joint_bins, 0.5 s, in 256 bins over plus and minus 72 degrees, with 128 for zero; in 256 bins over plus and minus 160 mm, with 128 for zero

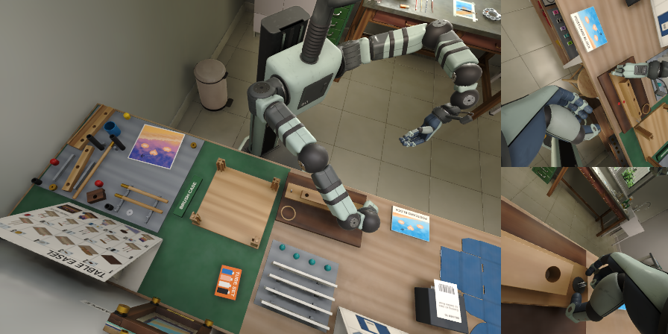R joints 102 4 9 45 -50 -54 -59, 588 -70 29, 1 0 -100, -15 99 0, 22, tips 13 16 91, 13 65 91, 5 37 60, -8 34 54. L joints 130 50 64 95 55 -52 33, 474 141 244, -32 -91 -27, -39 -14 91, 20, tips 12 -23 105, 18 -55 105, 4 -55 105, -10 -56 102. Torso joints 647. Base. Camera 526 -590 962, -33 26 -91, 55 83 3

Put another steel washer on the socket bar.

147 129 119 149 124 136 133 70 128 127 128 128 127 128 128 128 128 128 128 129 128 128 128 128 128 128 128 61 128 128 128 128 128 128 128 128 128 128 128 128 128 128 128 128
